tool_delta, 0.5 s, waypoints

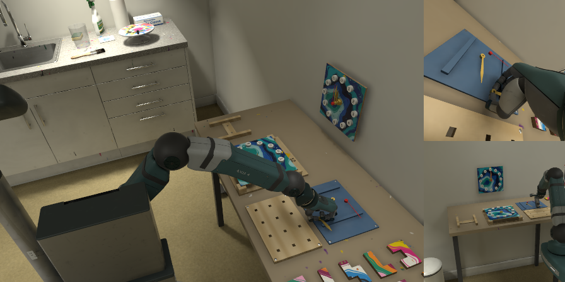R 283 881 670, 0 100 0, 100 0 5, 2, tips 18 34 106, 18 57 108, 6 44 68. Base. Camera 872, -5 61 79, 100 9 0

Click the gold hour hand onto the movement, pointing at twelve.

R500501493500499500498t500501500i501497498m500500499
